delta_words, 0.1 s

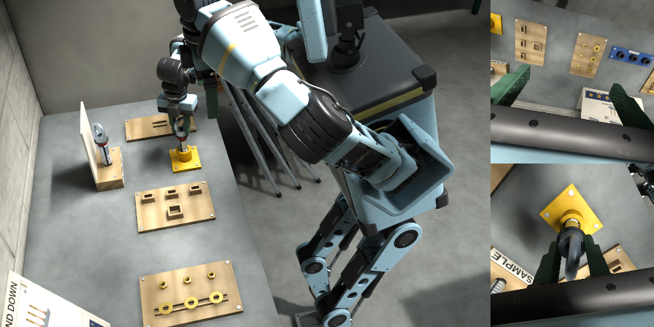R -225 980 1269, 0 100 0, 97 0 -24, 32. L -93 595 880, 0 100 1, 22 1 -98, 110. Base. Camera 1109, -2 66 75, 100 3 0

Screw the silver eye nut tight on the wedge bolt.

R left 1 away 1 tipleft 1 open 27 L right 0 B500500500
